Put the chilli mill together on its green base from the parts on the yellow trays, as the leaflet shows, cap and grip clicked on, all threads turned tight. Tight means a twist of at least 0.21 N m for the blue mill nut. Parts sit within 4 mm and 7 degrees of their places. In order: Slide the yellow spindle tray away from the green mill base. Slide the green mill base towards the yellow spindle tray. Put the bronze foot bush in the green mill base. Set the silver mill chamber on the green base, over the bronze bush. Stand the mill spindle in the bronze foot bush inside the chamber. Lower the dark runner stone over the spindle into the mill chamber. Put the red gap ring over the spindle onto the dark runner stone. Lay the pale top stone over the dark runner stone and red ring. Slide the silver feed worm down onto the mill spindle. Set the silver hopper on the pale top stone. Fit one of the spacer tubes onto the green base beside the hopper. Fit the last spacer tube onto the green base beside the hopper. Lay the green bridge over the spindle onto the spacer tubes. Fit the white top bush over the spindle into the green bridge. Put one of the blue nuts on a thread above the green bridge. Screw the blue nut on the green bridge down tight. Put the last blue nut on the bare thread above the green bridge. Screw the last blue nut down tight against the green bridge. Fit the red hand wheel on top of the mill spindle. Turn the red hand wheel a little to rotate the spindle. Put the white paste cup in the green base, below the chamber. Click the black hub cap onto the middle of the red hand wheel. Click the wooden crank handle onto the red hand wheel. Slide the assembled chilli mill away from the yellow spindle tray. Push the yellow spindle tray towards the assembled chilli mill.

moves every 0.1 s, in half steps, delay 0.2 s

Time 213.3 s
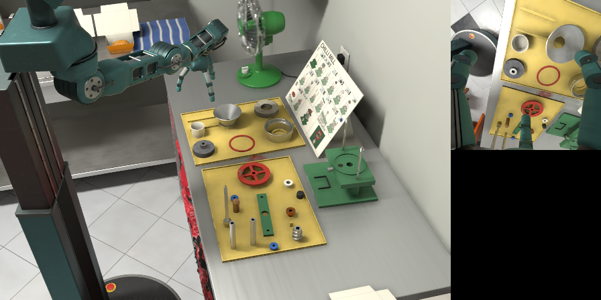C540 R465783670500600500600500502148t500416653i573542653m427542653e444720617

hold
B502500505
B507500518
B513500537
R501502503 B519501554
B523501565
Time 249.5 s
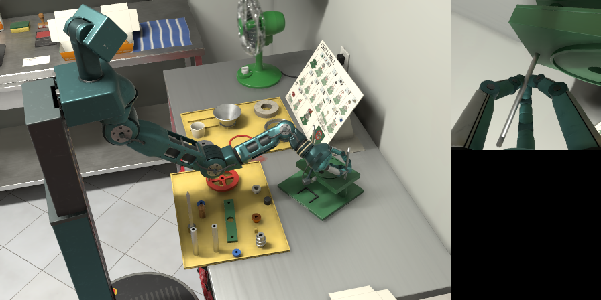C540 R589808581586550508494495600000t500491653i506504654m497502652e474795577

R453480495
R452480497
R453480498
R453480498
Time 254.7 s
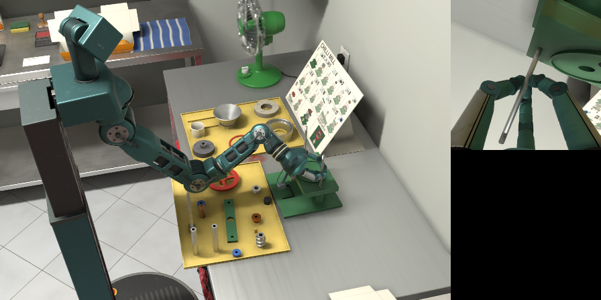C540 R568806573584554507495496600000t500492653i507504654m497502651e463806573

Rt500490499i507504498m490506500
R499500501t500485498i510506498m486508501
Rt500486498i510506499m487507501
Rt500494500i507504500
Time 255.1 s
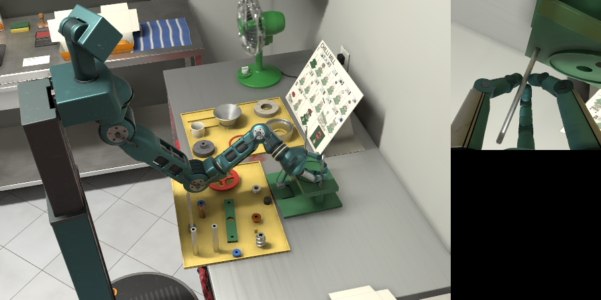C540 R568806574584554507494496600015t500481652i514508653m488507651e463807573

Rt500501500i503502500
R500500500t500503501
hold
hold
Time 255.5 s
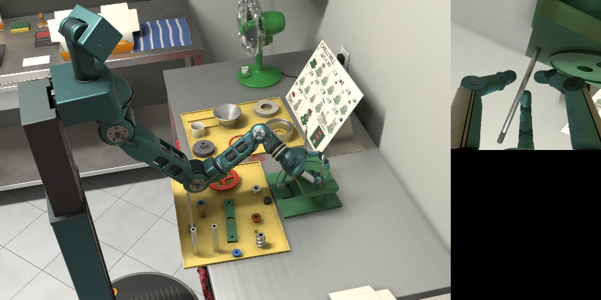C540 R568806573584554507495496600030t500476652i520512652m480511652e463807573

hold
R484490498
R467480498
R456472498
R456470498
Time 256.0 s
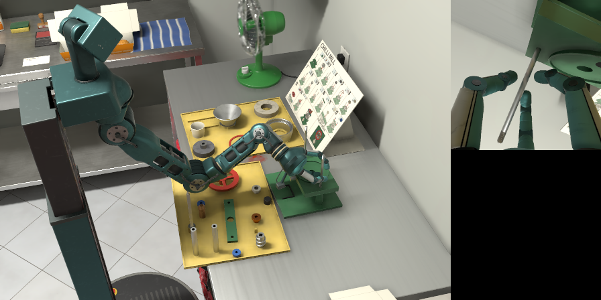C540 R566805573584554507495496600030t500477653i520512652m480511652e461808573

R459472498
R465478498
R479486498
hold
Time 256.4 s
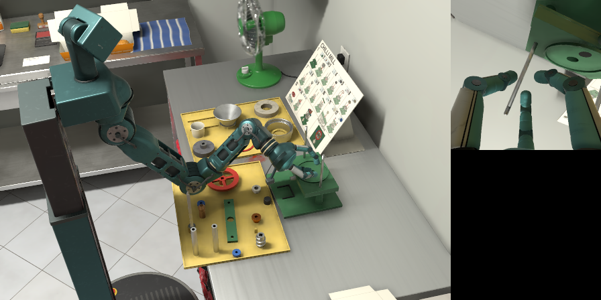C540 R557799572584554507495496600030t500477653i520512652m480511652e459810573

hold
hold
hold
R500490500t500497500i502501500m497502500
R500482500t500492500i507504500m493504500
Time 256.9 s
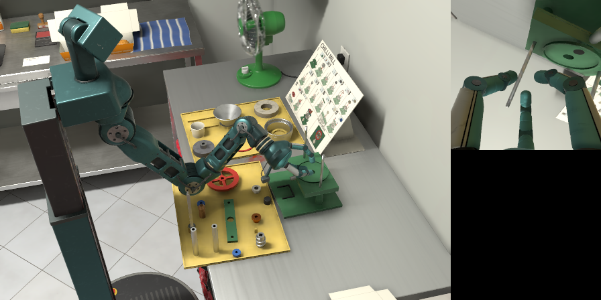C540 R555798572584554507495496600030t500477653i520512652m480511652e458810573

R500484500
hold
hold
hold
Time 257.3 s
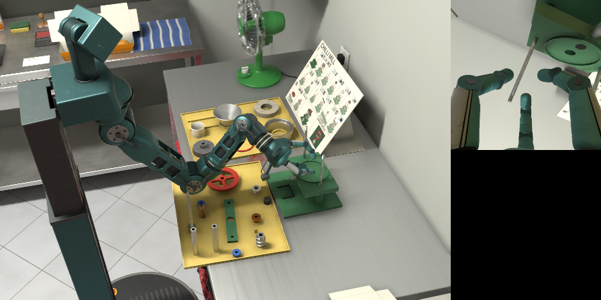C540 R555795572584554507495496600045t500469653i527515653m473515652e460809573

B499500501
B494500508
B483500522
R496498501 B470499539
B458498553
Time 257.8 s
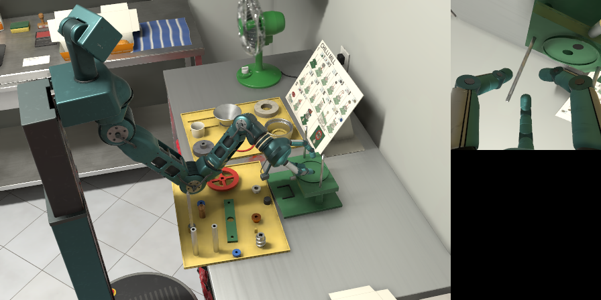C540 R553796576583555509492496600046t500469653i527516653m473515652e457809574

R490492501 B449497563
B444497570
R497498500 B442496573
B443496573
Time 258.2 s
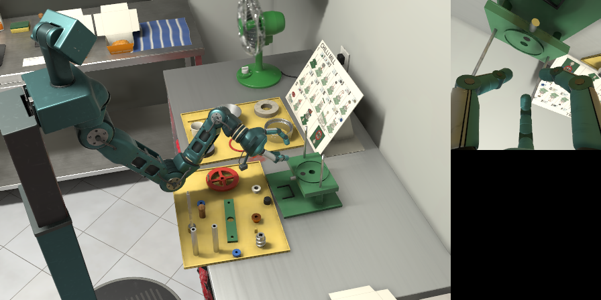C540 R528795595581554523475496597046t500469653i527516653m473515652e434809577

B446497567
R502500499 B453498557
R504502498 B463498547
B475499533
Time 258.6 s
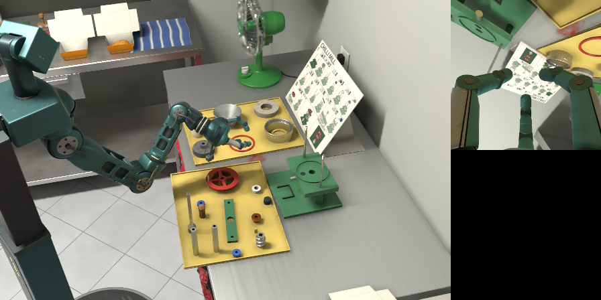C540 R497795610575554538457496590046t500469653i527516653m473515652e409809575

R507504502 B488500516
B504500510
R507504502 B521500521
B536501540
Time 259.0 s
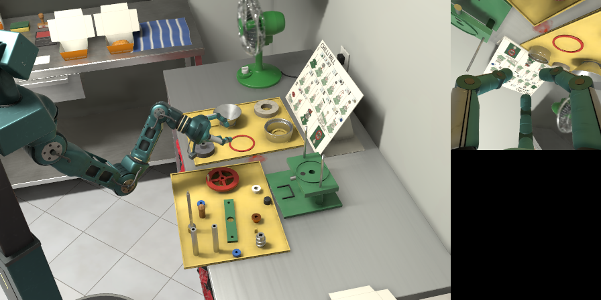C540 R487795615572554543451496587046t500469653i527516653m473515652e402809574

R505506509 B548502557
R501506510 B556503565
R497502507 B558503566
B553503560
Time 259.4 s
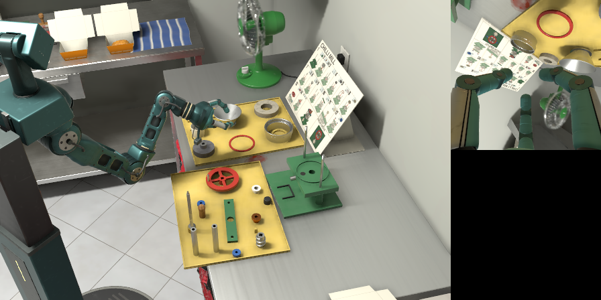C540 R486795647566554553440496580046t500469653i527516653m473515652e406809594

B543502549
R497496494 B528501532
B512501513
R500494490
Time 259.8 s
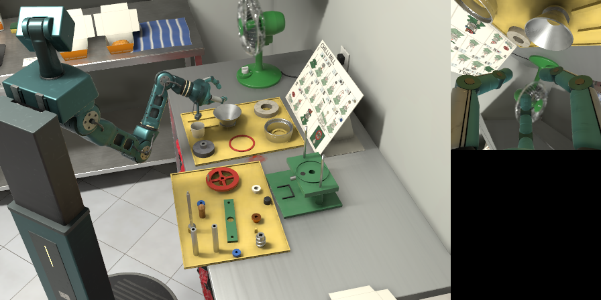C540 R479796680557555561429496570046t500469653i527516653m473515652e407809616

hold
hold
hold
hold
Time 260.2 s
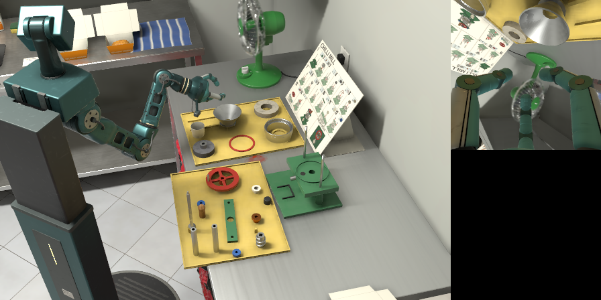C540 R478795679557554562429496570046t500469653i527516653m473515652e407809616

R500500500
hold
hold
hold
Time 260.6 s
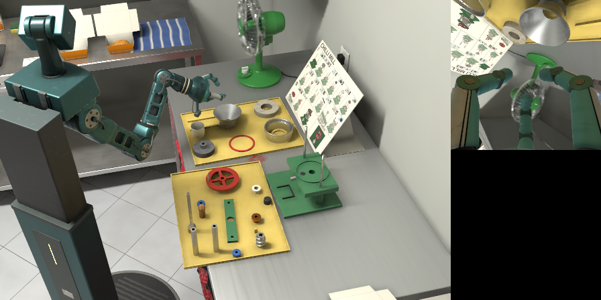C540 R479795680557554561429496570046t500469653i527516653m473515652e407809616

hold
E492499
E473497
E443493
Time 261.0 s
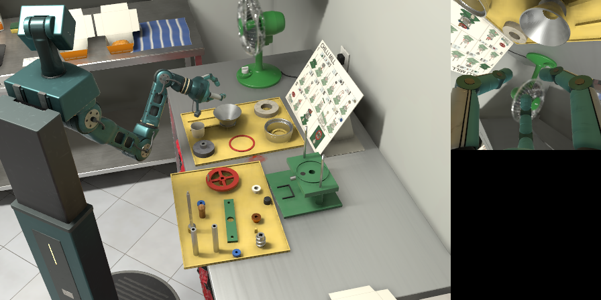C540 R479795680557554561429496570046t500469653i527516653m473515652e407809616

E410489
E380485
E357482
E342480
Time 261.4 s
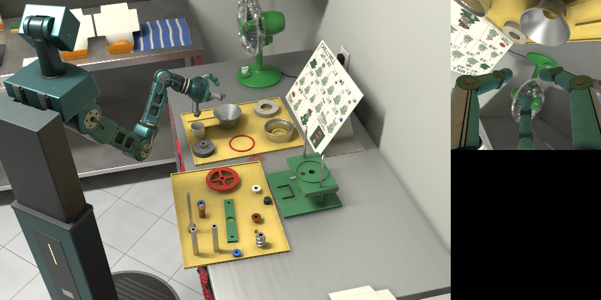C540 R479795680557554561429496570046t500469653i527516653m473515652e407809616

E337480
E341481
E355482
E378485
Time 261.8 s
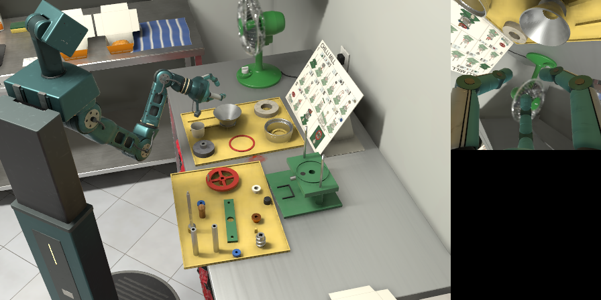C540 R479795680557554561429496570046t500469653i527516653m473515652e407809616

E409489
E444493
hold
hold
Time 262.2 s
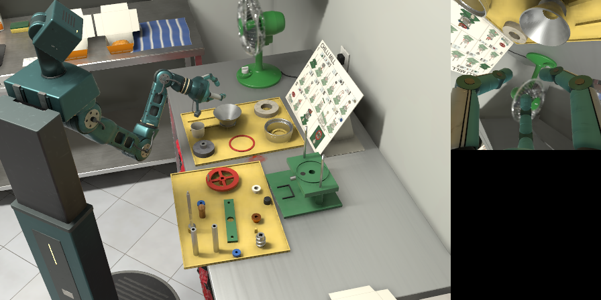C540 R479795680557554561429496570046t500469653i527516653m473515652e407809616

hold
hold
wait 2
R516504483498502504500
R533508463495506510500
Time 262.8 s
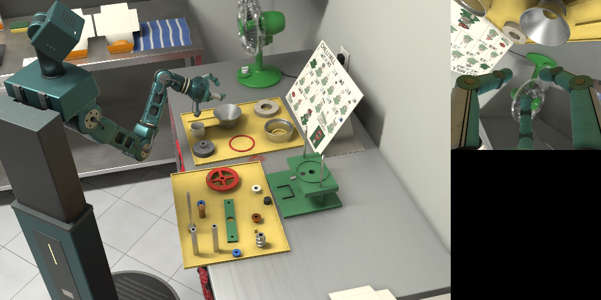C540 R479795680557554561429496570046t500469653i527516653m473515652e407809616

R552514438493510515500
R563518423488510517500
R566518413488512519500
R564518409488512519500
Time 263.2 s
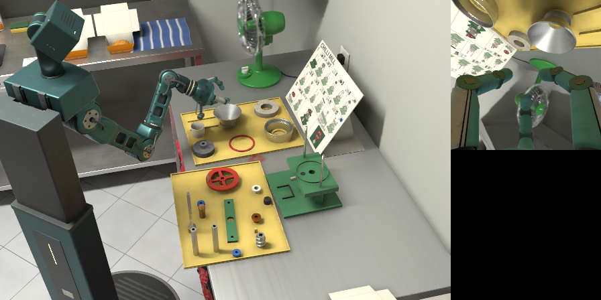C540 R486798671556561556432494574046t500469653i527516653m473515652e414808614

R558520407488512521500
R555520404486512521500
R551520402488514521500
R549520402488514519500
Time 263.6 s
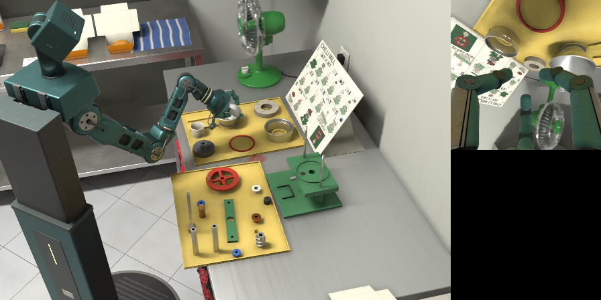C540 R499802652550573547440491579046t500469653i527516653m473515652e424805608

R545520400488512519500
R539520399486512521500
R535520395486514521500
R531520394486514521500
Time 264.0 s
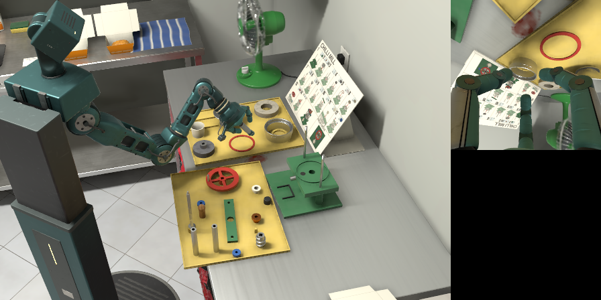C540 R508807631543583536448490585046t500469653i527516653m473515652e433801601

R527520394488512519500
R521522393488512519500
R517522393488514521500
R514522391486514521500
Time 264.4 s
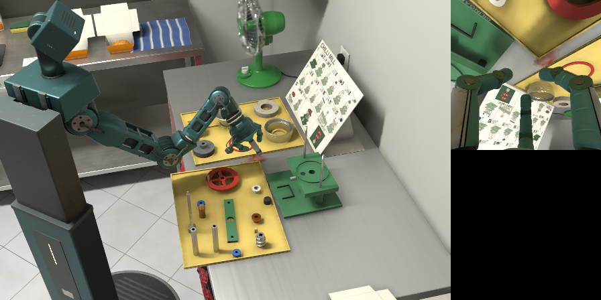C540 R514811609533591525458491590046t500469653i527516653m473515652e440798592

R508520390486514521500
R504520390486512521500
R500522392486512521500
R496522391486512521500
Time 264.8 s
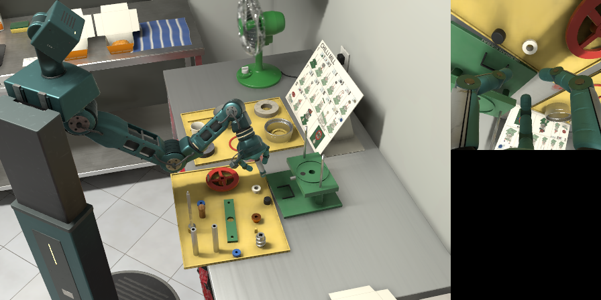C540 R516816586520597514468493594046t500469653i527516653m473515652e445795584

R489522393486514519500
R489520401488514519500
R489526425491510515500
R492528453493506509500
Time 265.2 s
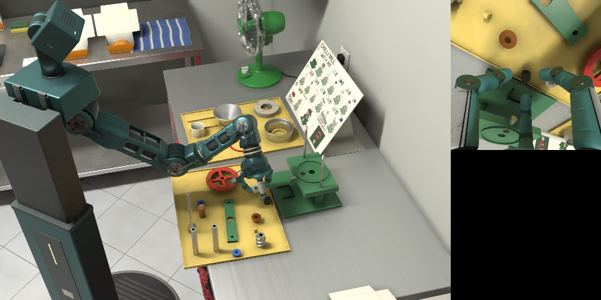C540 R515821563506600504477498597046t500469653i527516653m473515652e448792575

R494520477
hold
hold
hold
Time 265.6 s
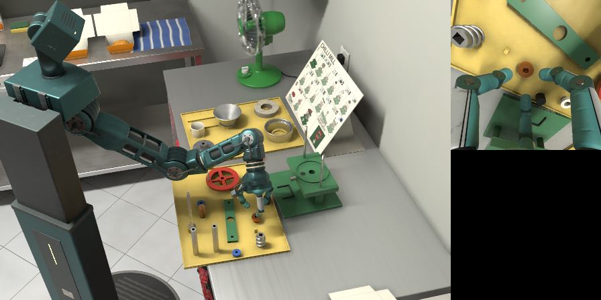C540 R513825554500600500481500598046t500469653i527516653m473515652e448792572

R500516502
R500532502
R500538502
R500534500
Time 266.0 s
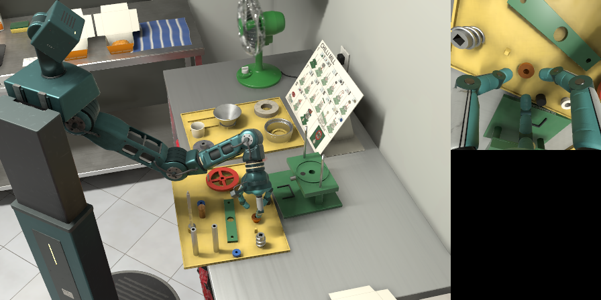C540 R513827554500600500481500598046t500469653i527516653m473515652e447793573

R500532500
R498528500
R500516500
hold
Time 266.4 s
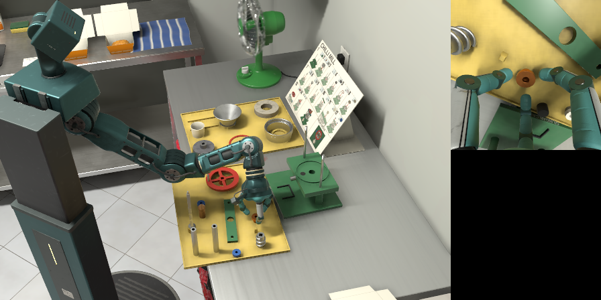C540 R513834554500600500481500598046t500469653i527516653m473515652e446795573

hold
Rt500503500i497499500m502499500
Rt500505500i496497500m504498500
Rt500505500
Rt500505500i496497500m504498500
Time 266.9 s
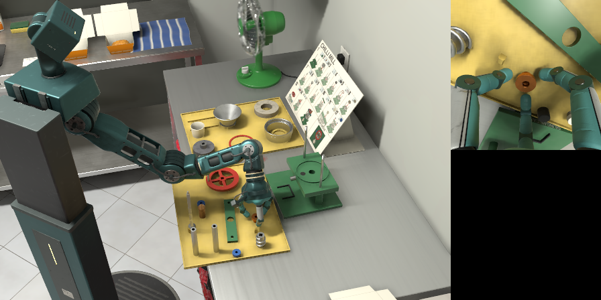C540 R513836554500600500481500598043t500470653i526515653m474515652e446795573

Rt500505500i496497500m504498500
Rt500505500i496497500m504498500
Rt500505500i495497500m504498500
Rt500501500i495497500m504498500
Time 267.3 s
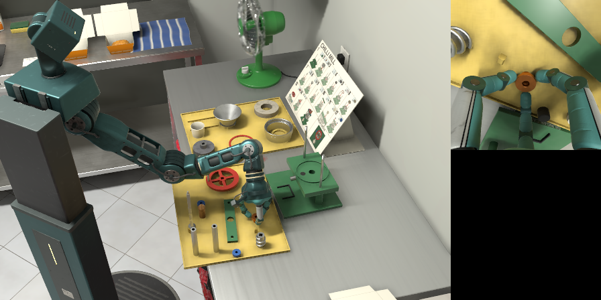C540 R513836554500600500481500598032t500477653i521512653m479512652e446795573

Ri500500499m504498500
Rt500505498i495497497m503498498
Rt500510496i490494495m508495496
Rt500510496i489493495m509495495
